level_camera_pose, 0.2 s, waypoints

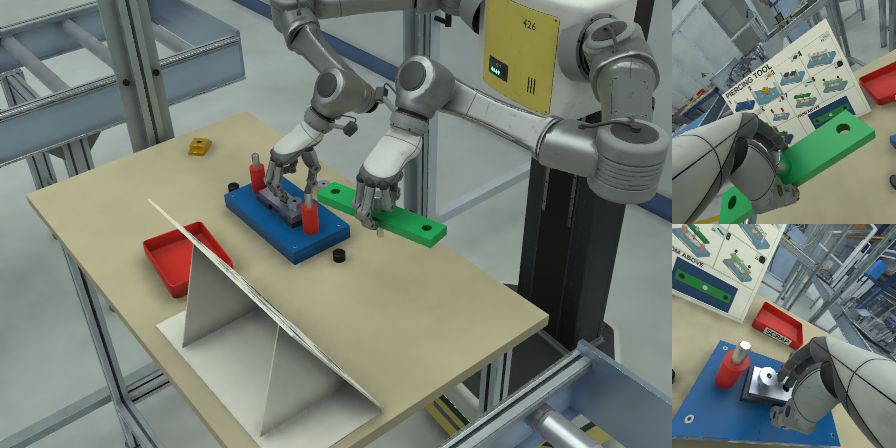R -132 908 1353, 0 100 -1, -95 -1 -30, 35, tips 14 25 134, 26 76 135, 7 77 135, -11 44 71. L 33 788 1099, 0 100 -1, 63 0 78, 41, tips 14 -21 134, 26 -78 135, 7 -79 135, -11 -47 60. Base. Camera 986, -3 59 81, 100 5 0
R467727588500600499405499470035t500500500i500500500m500500500r500500500 L508697525500600499563500578041t500500500i500500500m500500500r500500500 B500500500

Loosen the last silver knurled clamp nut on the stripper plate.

R469727581500600499405500469035i500501500m500499500r500500499 L508697524500600500563500578027t501457484i497523493m498522492r500501500
